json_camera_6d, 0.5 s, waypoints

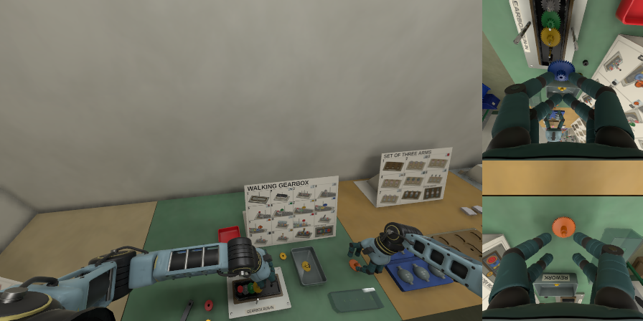R 470 402 643, -17 76 63, 14 65 -75, 31, tips 18 -24 131, 19 23 132, -19 24 131, -19 -24 131. L 88 377 557, 41 62 67, -23 -64 73, 19, tips 18 16 131, 19 -19 132, -19 -8 129, -19 8 129. Base. Camera 780, 0 -76 -66
{"right": {"position": [0.470, 0.402, 0.643], "rotation": [0.975, 0.041, 0.218, 0.139, 0.649, -0.748], "gripper": 0.031, "thumb": [0.018, -0.024, 0.131], "index": [0.019, 0.023, 0.132], "middle": [-0.019, 0.024, 0.131], "ring": [-0.019, -0.024, 0.131]}, "left": {"position": [0.088, 0.377, 0.557], "rotation": [-0.883, 0.455, 0.115, -0.233, -0.638, 0.733], "gripper": 0.019, "thumb": [0.018, 0.016, 0.131], "index": [0.019, -0.019, 0.132], "middle": [-0.019, -0.008, 0.129], "ring": [-0.019, 0.008, 0.129]}, "base": [0.000, 0.000, 0.000]}

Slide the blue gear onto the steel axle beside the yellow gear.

{"right": {"position": [0.470, 0.402, 0.643], "rotation": [0.975, 0.042, 0.218, 0.139, 0.650, -0.747], "gripper": 0.031, "thumb": [0.018, -0.024, 0.131], "index": [0.019, 0.023, 0.132], "middle": [-0.019, 0.024, 0.131], "ring": [-0.019, -0.024, 0.131]}, "left": {"position": [0.120, 0.419, 0.560], "rotation": [-0.898, 0.397, 0.189, -0.130, -0.650, 0.749], "gripper": 0.004, "thumb": [0.018, 0.007, 0.129], "index": [0.019, -0.005, 0.127], "middle": [-0.019, -0.004, 0.127], "ring": [-0.019, 0.004, 0.127]}, "base": [0.000, 0.000, 0.000]}
